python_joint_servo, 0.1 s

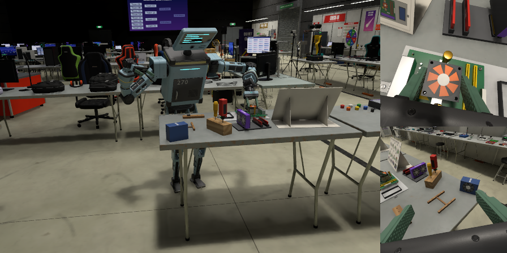R joints 16 46 70 141 -74 88 -15, 319 -388 356, 78 50 -36, 59 -79 18, 110. L joints 93 80 -87 117 -127 40 40, 523 378 87, 64 -16 -75, -24 -97 1, 59. Torso joints 424. Base. Camera 2365 -804 611, -90 32 -30, 34 94 -2
right.servo_j([0.275, 0.801, 1.219, 2.465, -1.285, 1.540, -0.260])
right.gripper.move(0.110)
left.servo_j([1.625, 1.392, -1.517, 2.046, -2.224, 0.700, 0.693])
left.gripper.move(0.059)
torso.move(0.424)
base.move(0.000, 0.000, 0.000)

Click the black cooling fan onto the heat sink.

right.servo_j([0.274, 0.799, 1.218, 2.464, -1.286, 1.540, -0.262])
left.servo_j([1.629, 1.388, -1.516, 2.043, -2.206, 0.709, 0.684])
left.gripper.move(0.071)
